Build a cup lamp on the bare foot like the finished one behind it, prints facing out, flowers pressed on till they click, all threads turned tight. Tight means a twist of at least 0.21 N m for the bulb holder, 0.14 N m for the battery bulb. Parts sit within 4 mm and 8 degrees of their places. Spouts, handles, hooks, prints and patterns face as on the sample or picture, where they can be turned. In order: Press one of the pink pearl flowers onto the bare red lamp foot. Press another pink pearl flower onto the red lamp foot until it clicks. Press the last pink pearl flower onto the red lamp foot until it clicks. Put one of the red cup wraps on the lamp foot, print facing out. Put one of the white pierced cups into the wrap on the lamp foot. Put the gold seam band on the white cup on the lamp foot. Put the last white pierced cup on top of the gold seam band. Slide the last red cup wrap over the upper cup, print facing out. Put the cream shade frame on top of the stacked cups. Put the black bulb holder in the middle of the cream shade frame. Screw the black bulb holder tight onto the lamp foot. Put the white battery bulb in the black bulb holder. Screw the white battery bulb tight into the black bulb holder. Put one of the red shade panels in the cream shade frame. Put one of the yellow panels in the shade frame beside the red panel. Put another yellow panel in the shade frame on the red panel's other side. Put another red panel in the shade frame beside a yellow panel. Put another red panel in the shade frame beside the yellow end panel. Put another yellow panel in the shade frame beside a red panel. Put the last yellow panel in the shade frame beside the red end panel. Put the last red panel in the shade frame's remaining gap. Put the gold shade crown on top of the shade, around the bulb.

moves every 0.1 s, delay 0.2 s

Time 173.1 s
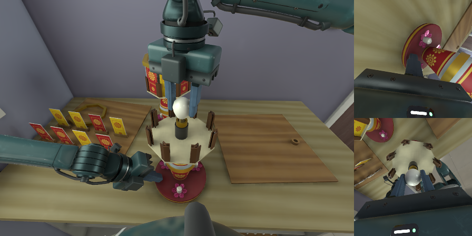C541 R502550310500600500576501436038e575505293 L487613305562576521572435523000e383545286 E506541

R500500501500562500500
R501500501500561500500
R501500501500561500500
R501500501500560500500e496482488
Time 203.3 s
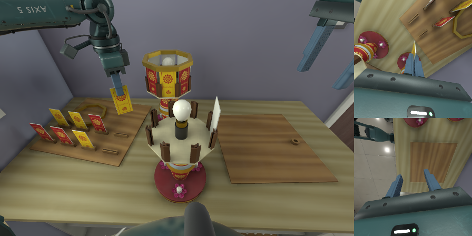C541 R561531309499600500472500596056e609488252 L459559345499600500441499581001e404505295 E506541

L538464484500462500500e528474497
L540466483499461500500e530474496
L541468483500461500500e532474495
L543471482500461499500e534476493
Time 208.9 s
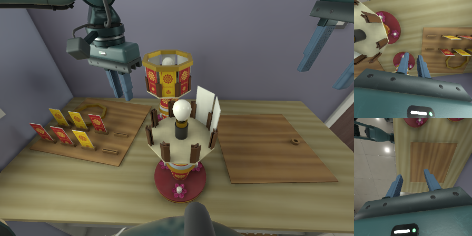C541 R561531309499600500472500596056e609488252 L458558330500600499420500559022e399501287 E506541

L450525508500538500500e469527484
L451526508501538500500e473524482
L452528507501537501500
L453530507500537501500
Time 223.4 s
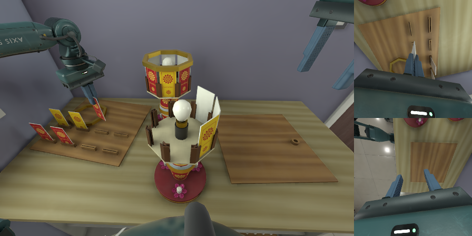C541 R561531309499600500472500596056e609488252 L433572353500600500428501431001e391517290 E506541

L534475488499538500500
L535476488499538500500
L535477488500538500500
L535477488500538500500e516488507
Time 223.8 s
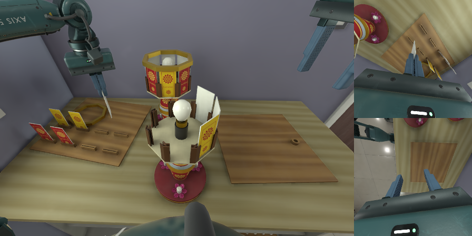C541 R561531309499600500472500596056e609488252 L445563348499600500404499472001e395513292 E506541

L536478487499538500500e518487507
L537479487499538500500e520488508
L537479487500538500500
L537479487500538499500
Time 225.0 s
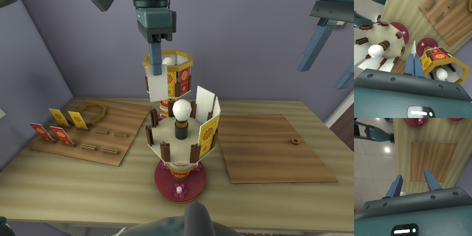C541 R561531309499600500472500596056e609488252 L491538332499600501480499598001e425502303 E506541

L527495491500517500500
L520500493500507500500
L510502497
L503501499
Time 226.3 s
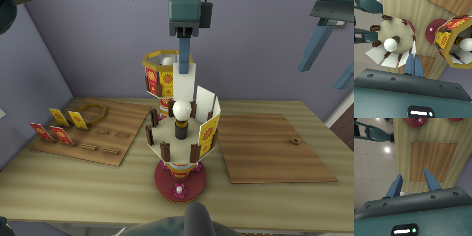C541 R561530309499600500472500596056e609488252 L503537328500600501507499600001e434501304 E506541

L500503500
hold
hold
hold
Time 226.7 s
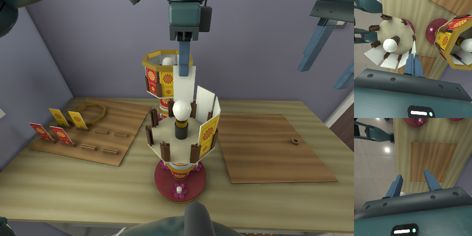C541 R561531309499600500472500596056e609488252 L503538328500600501507499600001e434502305 E506541

L500508500
L500516500
L500522500
L500522500
L500519500
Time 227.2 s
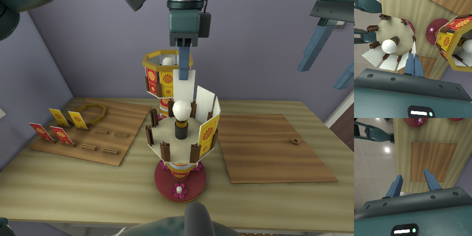C541 R561530309499600500472500596056e609488252 L503542328500600501507499600001e433504306 E506541

L500513500500500500513
hold
L500502500
hold
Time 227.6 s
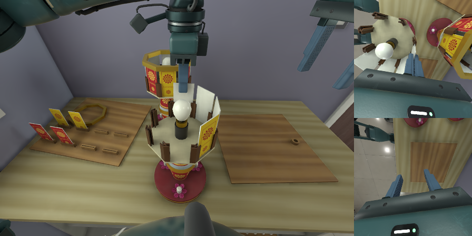C541 R561530309499600500472500596056e609488252 L503549328500600501507499600001e432506307 E506541

hold
hold
hold
hold
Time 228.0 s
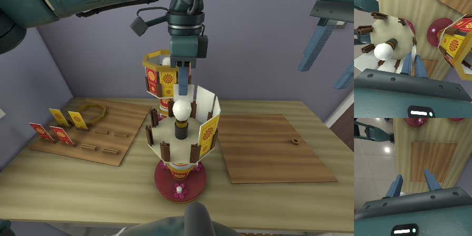C541 R561531309499600500472500596056e609488252 L503549328500600501507499600014e432506307 E506541

hold
L500490500
L499481500
L498474500
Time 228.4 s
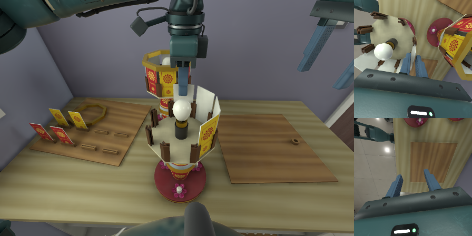C541 R561531309499600500472500596056e609488252 L503549328500600501507499600014e432506307 E506541

L493475501
L480486503
L465501504500501500508e469502494
L451513506500502500500e456509493
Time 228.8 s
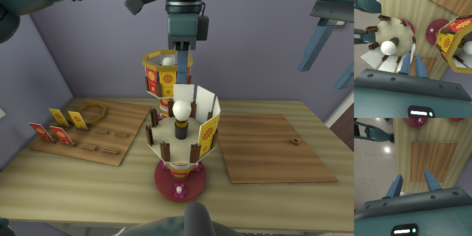C541 R561531309499600500472500596056e609488252 L501539328500600501507499600014e430503305 E506541

L442519507500503500500e448516490
L439524507500503500500e448521488
L439526507499503501500e450523484
L439525508499503501500e454523481
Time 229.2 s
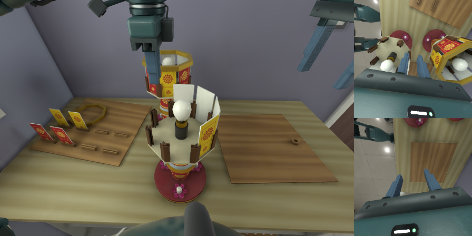C541 R561531309499600500472500596056e609488252 L477546331501600501510499599022e410509300 E506541

L440526507500503501500e457523478
L440527507500503500500e460523475
L439527507500503500500e464522473
L440527508500503501500
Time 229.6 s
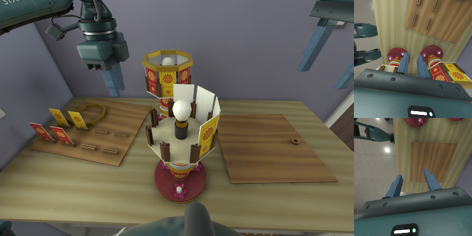C541 R561531309499600500472500596056e609488252 L455556333500600501514499599022e391519291 E506541

L440528507500503501500
L441529507
L441530507500502500500
L441531508500503500500
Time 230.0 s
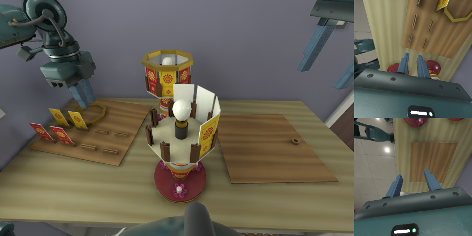C541 R561530309499600500472500596056e609488252 L427569337500600501518499598022e379528280 E506541

L443531507500503501500
L448530506500503501500
L454529505
L468523504
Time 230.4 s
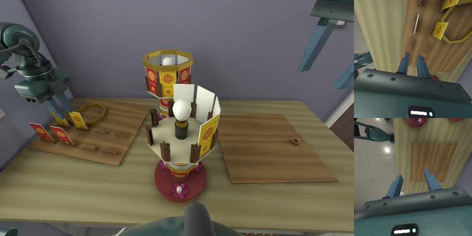C541 R561530309499600500472500596056e609488252 L406580339500600500522500598022e374534271 E506541

L482516503
L492508502
hold
L500500500
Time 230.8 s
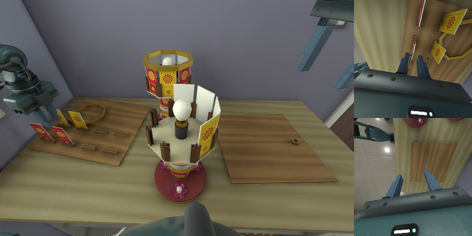C541 R561530309499600500472500596056e609488252 L394589341500600500523500597022e373536269 E506541

hold
L500501500
L500506500500499500500e500498499
L501512500500497500500e500499500
L501517500e500501500
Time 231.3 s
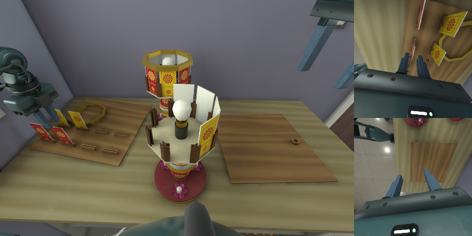C541 R561530309499600500472500596056e609488252 L393590341500600500523500597022e372536268 E506541

L500520500
L500519500
L500514500
L500508500
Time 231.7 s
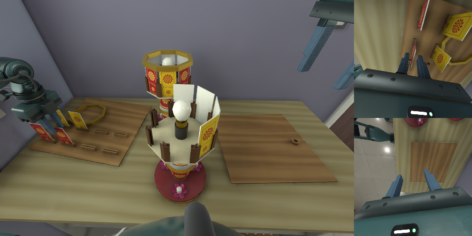C541 R561531309499600500472500596056e609488252 L394598341500600500520500598022e373537269 E506541

hold
hold
L500500500500499500478
hold
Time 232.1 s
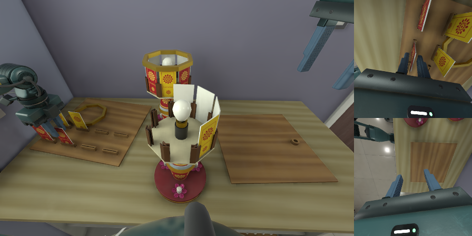C541 R561531309499600500472500596056e609488252 L394600341500600500520500598021e373538269 E506541

hold
hold
hold
hold
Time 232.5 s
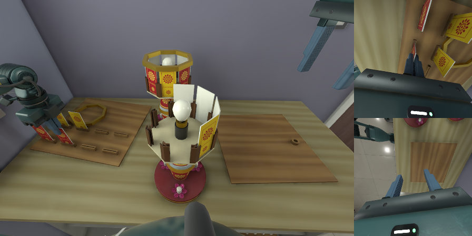C541 R561531309499600500472500596056e609488252 L394600341500600500520500598001e373538269 E506541

L500492500
L500485500
L500479500
L501478499
L505477496
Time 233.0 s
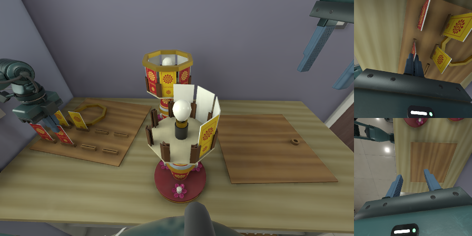C541 R561531309499600500472500596056e609488252 L394595341500600500520500598001e372537269 E506541

L511475490
L521473480
L531471471500499500500
L538471466500498500500
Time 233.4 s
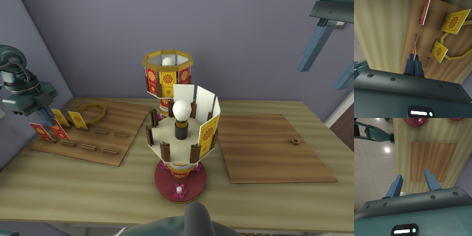C541 R561531309499600500472500596056e609488252 L398584337500600501520499598001e372536266 E506541

L542470464500498500500
L544470464500498500500
L546470464499498500500
L547471465499498500500e505485510
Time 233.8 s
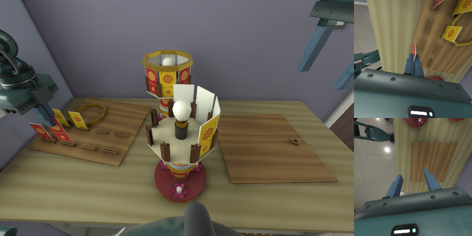C541 R561531309499600500472500596056e609488252 L415572322499600502517499599001e371534263 E506541

L548471467499498499500
L549471469499498499500
L550471471499498499500
L553471473499498500500
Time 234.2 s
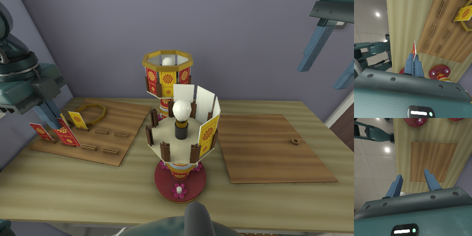C541 R561531309499600500472500596056e609488252 L434560308499600501514499599001e374527269 E506541

L554471475499498500500e530464531
L555472478499498499500e536460529
L556472481499498499500e541460527
L558473484500498499500e547461526
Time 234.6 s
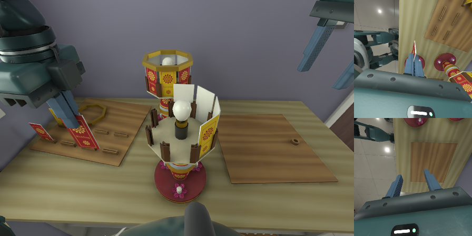C541 R561531309499600500472500596056e609488252 L456548298498600501511499599001e386513282 E506541

L559474488500498499500e552463522
L560475491500498499500e555466518
L561479494499498499500e557470514
L555487497
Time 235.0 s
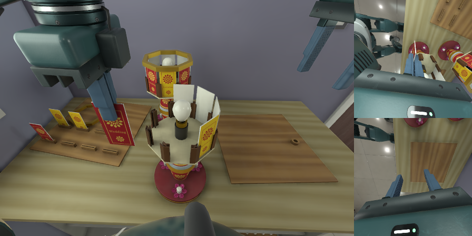C541 R561531309499600500472500596056e609488252 L480537293499600501508499600001e407498291 E506541

L548495499500499499500
L533504500
L519510500
L507509501
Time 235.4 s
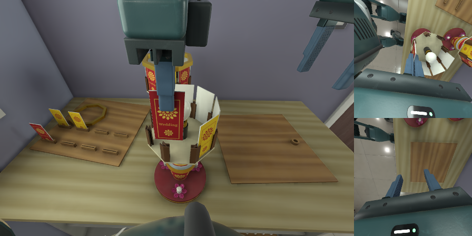C541 R561531309499600500472500596056e609488252 L499534292499600501507499600001e425491295 E506541

L502504500500500500500
hold
hold
hold
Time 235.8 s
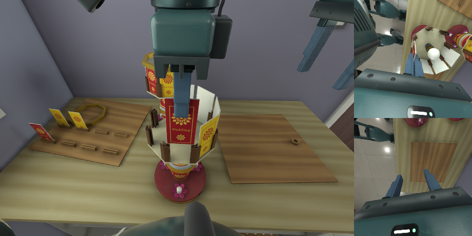C541 R561531309499600500472500596056e609488252 L501537292499600501507499600001e427492296 E506541

L500502500
L500504500500499499500
L500505501
L499505501
L500505500
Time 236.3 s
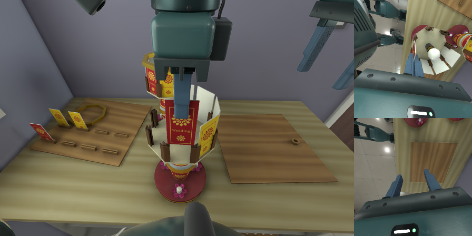C541 R561531309499600500472500596056e609488252 L501538292500600501506499600001e427492297 E506541

L500504500
L500503500
hold
hold
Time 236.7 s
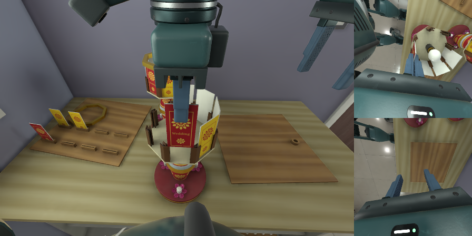C541 R561531309499600500472500596056e609488252 L501540292500600501506499600001e427493297 E506541

hold
L500508500
L500516500
L500521500
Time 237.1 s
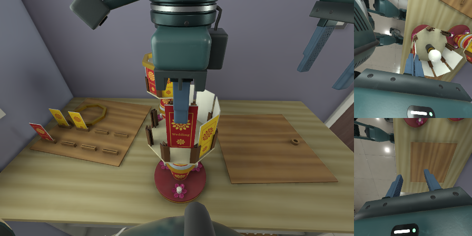C541 R561531309499600500472500596056e609488252 L501541292500600501506499600001e427493297 E506541

L500522500
L500518500e500504502
L500513500500500500513
L500507500
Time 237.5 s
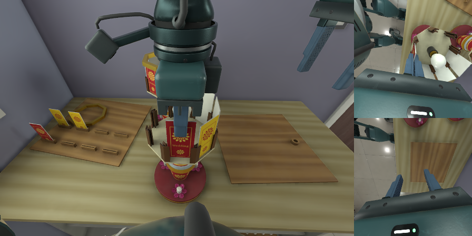C541 R561531309499600500472500596056e609488252 L501549292500600501506500600001e426496299 E506541

hold
L500500500
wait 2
L500491500
L500481500
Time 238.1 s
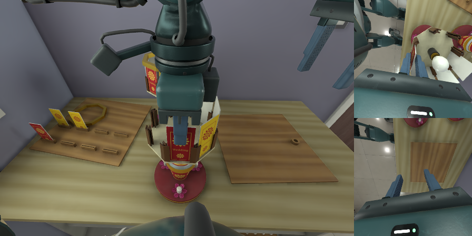C541 R561530309499600500472500596056e609488252 L501551292500600501506499600014e426496299 E506541

L498474501
L494473504
L482483512500501500500
L469496521500501500508
